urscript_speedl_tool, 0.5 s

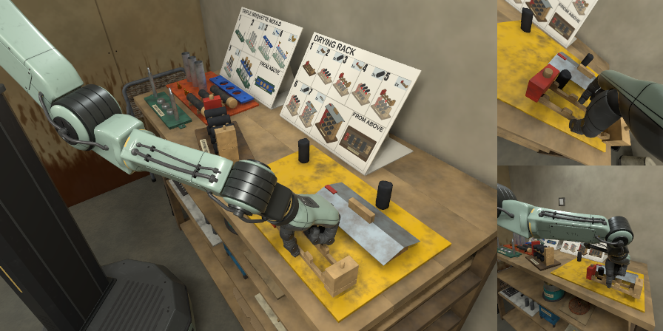R 68 591 488, 0 100 0, 89 0 47, 25, tips 20 26 148, 20 87 150, 8 53 76, -14 50 69. Base. Camera 656, -6 61 79, 100 9 0

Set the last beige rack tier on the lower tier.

speedl(in_tool([0.069, 0.003, -0.211, 0.00, 0.00, 0.00]), a=5)
rq_move(233)
set_thumb([0.000, 0.000, 0.000])
set_index([0.000, 0.000, 0.000])
set_middle([0.000, 0.000, 0.000])
set_ring([0.000, 0.004, -0.003])
set_base([0.000, 0.000, 0.000])
